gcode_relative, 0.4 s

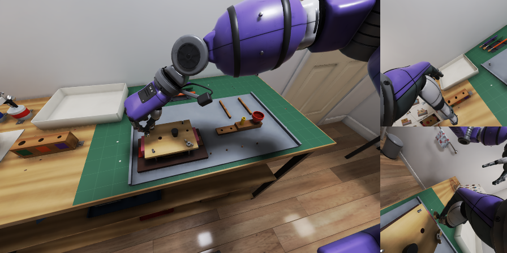R 452 41 139, 23 18 -96, -27 96 12, 0, tips 15 42 124, 16 55 125, 7 45 63, -10 42 56. L 477 353 327, 0 0 -100, -100 0 0, 96, tips 15 12 123, 21 -106 124, 4 -106 125, -13 -107 122. Base. Head -14 48. Camera 177 -19 424, 65 -16 -74, -24 -97 0

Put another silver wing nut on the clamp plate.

T1 G91 G1 X-31.1 Y-6.3 Z-9.6 A0.4 B0.5 C-0.3 S0.0
